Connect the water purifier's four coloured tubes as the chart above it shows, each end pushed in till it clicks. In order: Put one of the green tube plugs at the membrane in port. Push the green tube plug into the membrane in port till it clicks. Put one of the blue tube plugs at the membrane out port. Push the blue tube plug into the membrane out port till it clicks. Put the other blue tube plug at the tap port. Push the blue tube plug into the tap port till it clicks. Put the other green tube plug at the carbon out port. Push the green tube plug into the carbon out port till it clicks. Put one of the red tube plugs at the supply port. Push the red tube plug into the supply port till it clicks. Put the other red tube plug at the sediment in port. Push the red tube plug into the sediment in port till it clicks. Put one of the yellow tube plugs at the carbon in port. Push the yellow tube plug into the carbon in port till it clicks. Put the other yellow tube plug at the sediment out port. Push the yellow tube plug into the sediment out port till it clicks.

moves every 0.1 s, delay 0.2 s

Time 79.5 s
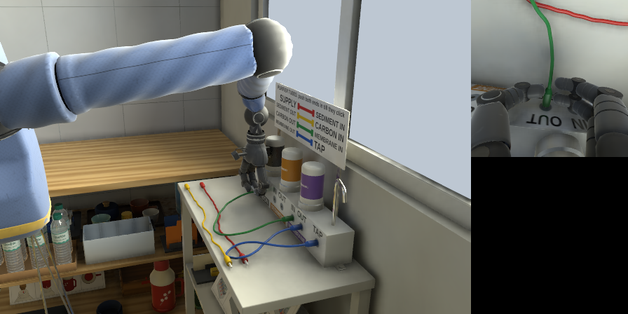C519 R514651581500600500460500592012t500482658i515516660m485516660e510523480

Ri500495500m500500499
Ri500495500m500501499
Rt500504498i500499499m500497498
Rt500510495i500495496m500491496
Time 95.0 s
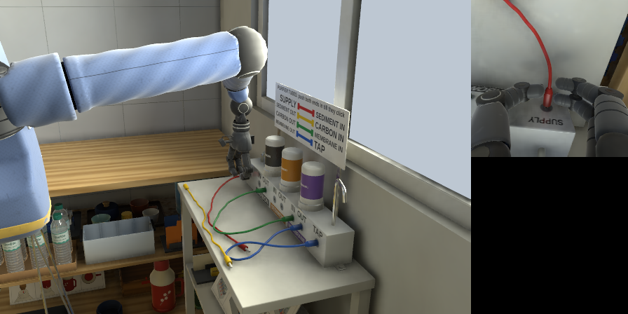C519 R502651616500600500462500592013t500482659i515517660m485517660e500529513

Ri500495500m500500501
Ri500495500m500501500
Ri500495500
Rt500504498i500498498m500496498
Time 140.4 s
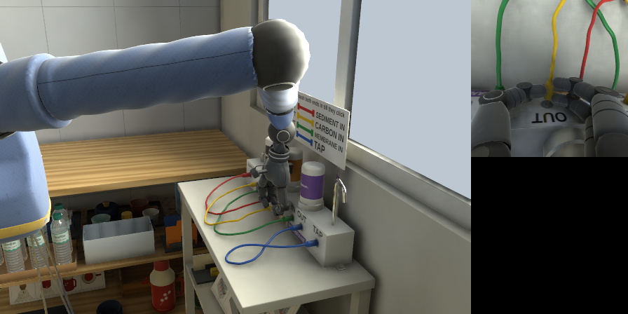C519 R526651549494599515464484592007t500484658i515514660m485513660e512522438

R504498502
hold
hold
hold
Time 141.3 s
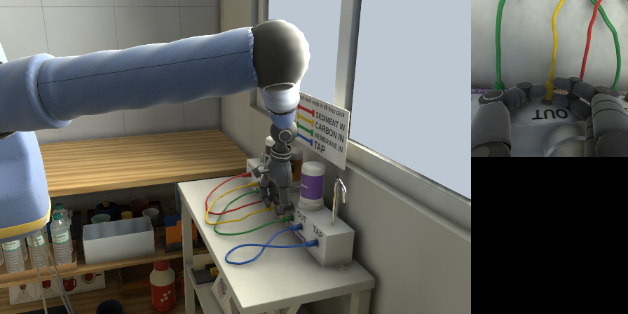C519 R527651550494599515464484592008t500484659i515514661m485514660e512523438

R491499497i500504500m500503500
R494499499t500498500m500503500
hold
hold
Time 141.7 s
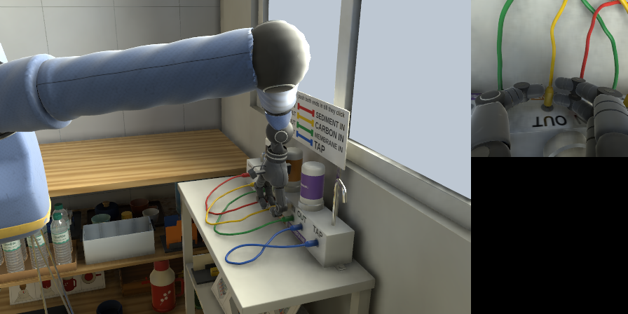C519 R524651548494599515464484592016t500480659i515518661m485518661e512523437

hold
R499498500t500505500i500495499m500495499
Rt500506500i500494499
Rm500495500
Rt500504500i500495500m500495500
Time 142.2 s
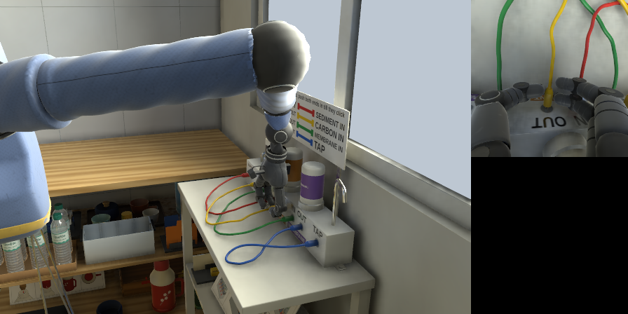C519 R524651549494599515464484592016t500480659i515518661m485518660e512523437

Rt500498500i500495500m500501500
Ri500495500m500501499
Ri500495500
Rt500507497i500497498m500494498
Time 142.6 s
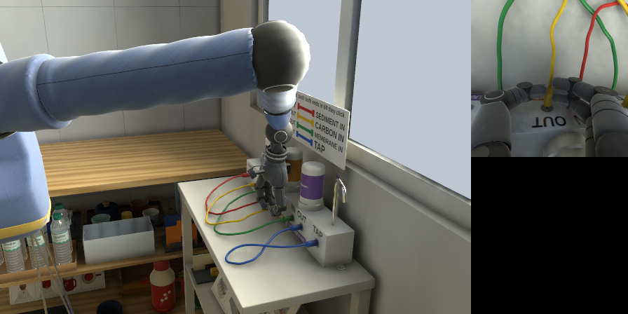C519 R524651548494599515464484592007t500484659i515511660m485515661e512523437

Rt500514493i500493495m500489495
Rt500515492i500492494m500488495
Rt500515491m500488494
Ri500491495
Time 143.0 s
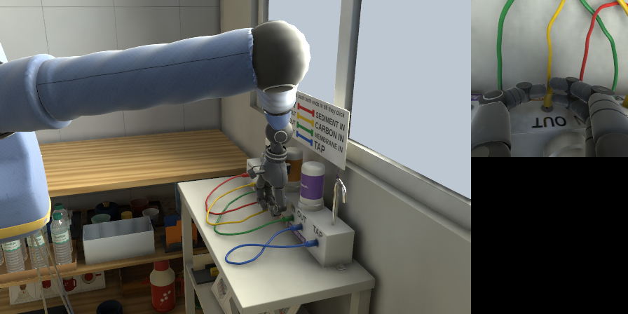C519 R524651548494599515464484592004t500484659i515508659m485514659e512523437

R499499501t500516490m500486494
R499499501500499500500i500490495
R500499501t500517489i500490494m500485493
R502499502
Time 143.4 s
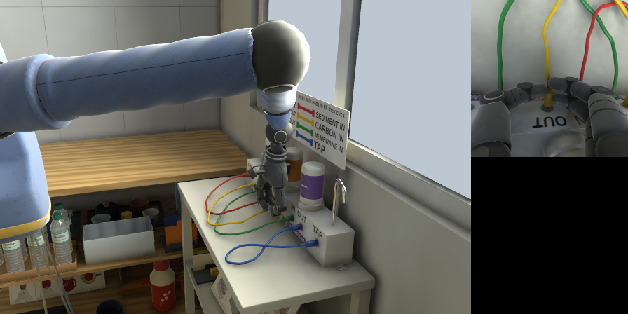C519 R524651548494599515464484592003t500485659i515507659m485514660e512523437

R505499503t500518488i500489493m500484492
R507499504
R509498504e500499506
R510498504
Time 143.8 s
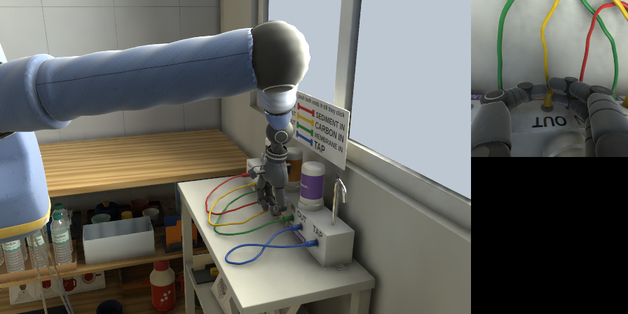C519 R524651548494599515464484592002t500485659i515506659m485514660e512523437

R509499504
R506499503
R505499503
R503499502
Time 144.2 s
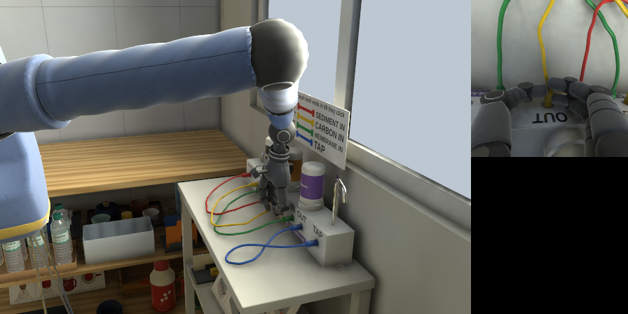C519 R526651549494599515464484592002t500486659i515506659m485514660e512522438

R500499501
R498499501
R497499500
R497499500
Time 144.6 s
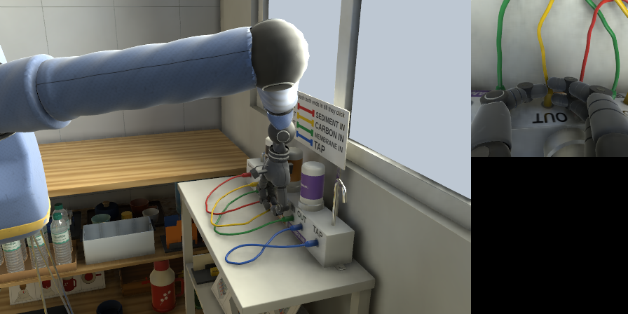C519 R526651549494599515464484592002t500486659i515506659m485514660e512522438

R497499500
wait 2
R497498501t500515490i500493495m500487494
R498498501t500504495i500504498m500497497
R498497501t500492499i500516501m500509500
R498495501t500487500i500519501m500513500
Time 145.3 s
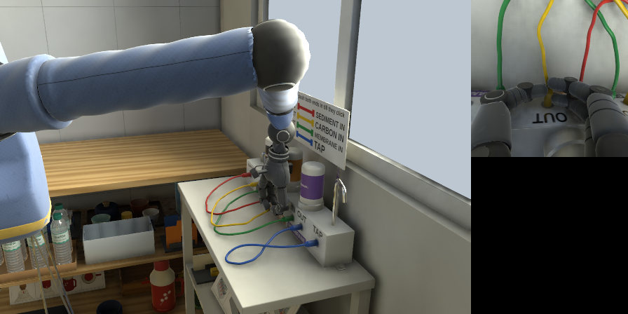C519 R526651549494599515464484592002t500485659i515506659m485514660e512522437

R496488500500500498500t500486502i500517502m500514501
R494480498500500496500t500492501i500509501m500507501
R491468497501501495500i500503500m500502500e495481490
R487459497501501494500t500500499
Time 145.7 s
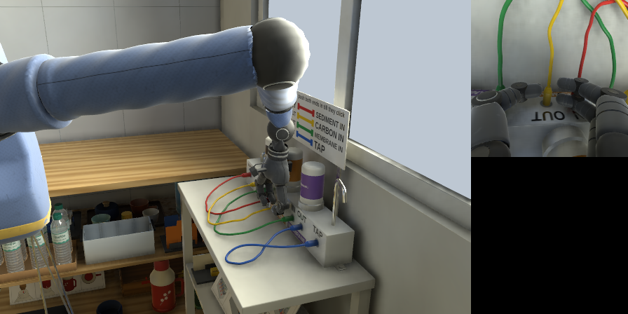C519 R525649549495599515464484592028t500474659i515524660m485524660e512521437

R481456495501500492500t500501499
R477456493501500492500
R472458492501501492500e490475485
R468461491501501492500e489473489
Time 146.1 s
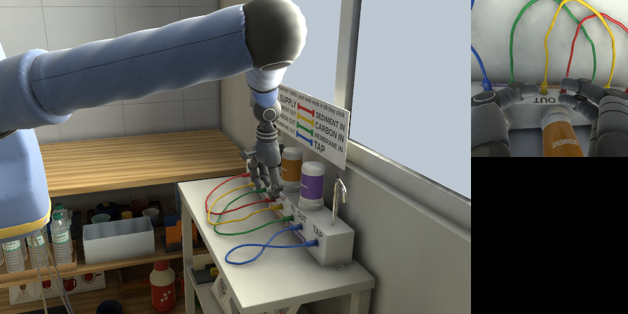C519 R520633547505598517463486592033t500471659i515527660m485527660e509511431

R466464490501500493500
R465465489501500493500
R468469491501501493500
R473474492500501494500e491479498
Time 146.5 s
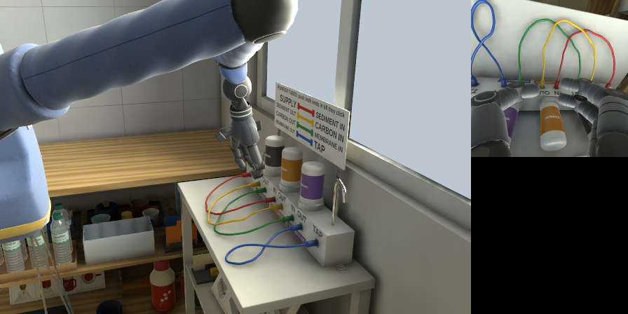C519 R507615543517597519462489592032t500472658i515527660m485527660e504500425

R480481495499500496500
R485486497500500498500
R492492499500500499500
R497497499
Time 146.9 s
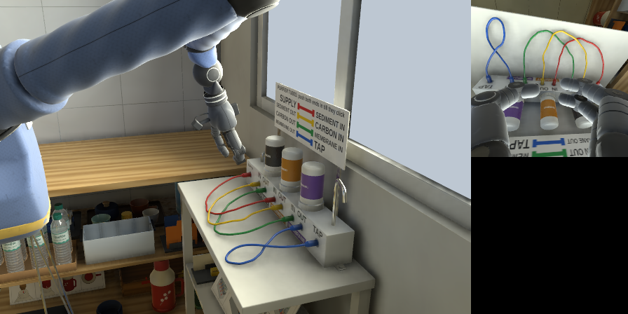C519 R496604539527594520462491592032t500472658i515527660m485527660e500491424

hold
hold
hold
hold
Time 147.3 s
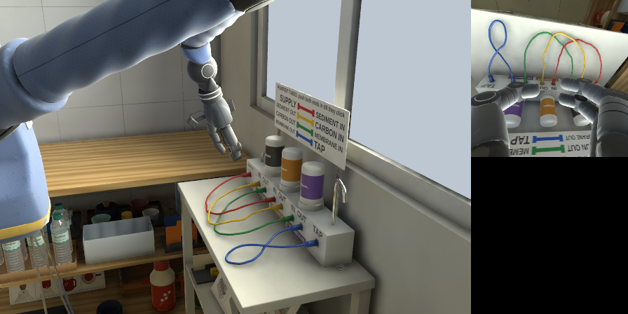C519 R494603539528594520462491592032t500472658i515527660m485527660e499489424

hold
hold
hold
hold
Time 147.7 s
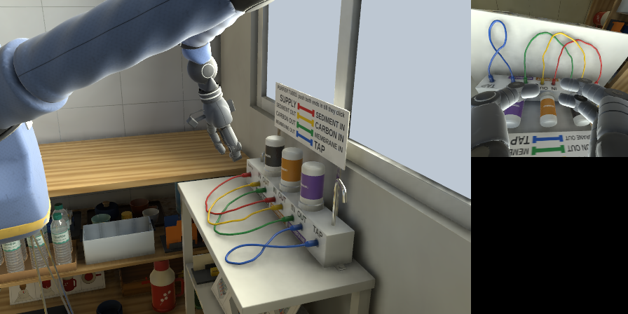C519 R494603539527594520462491592032t500472658i515527660m485527660e499489424

hold
hold
hold
hold
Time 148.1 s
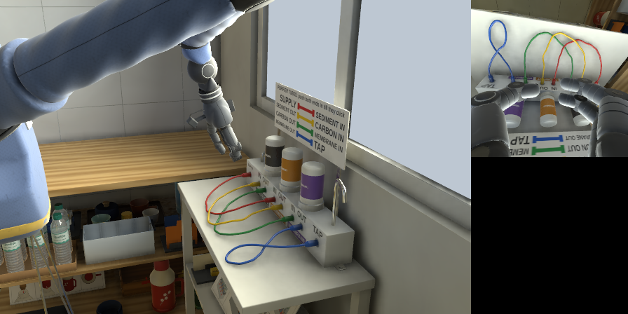C519 R494603539527594520462491592032t500472658i515527660m485527660e499489424

done
